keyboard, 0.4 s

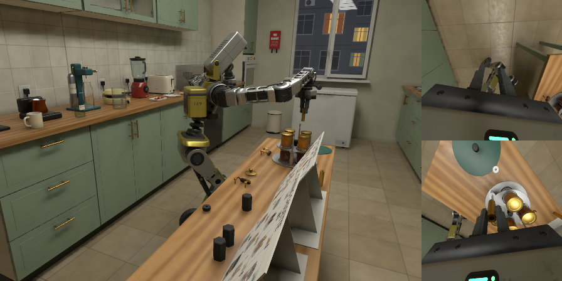R 531 295 1593, 0 100 0, 50 0 -87, 18. L 133 284 2151, 0 100 0, 76 0 -65, 30. Base. Camera 557, 0 29 96, 100 -1 0

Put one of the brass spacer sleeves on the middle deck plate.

R> a11 f15 s5 x18
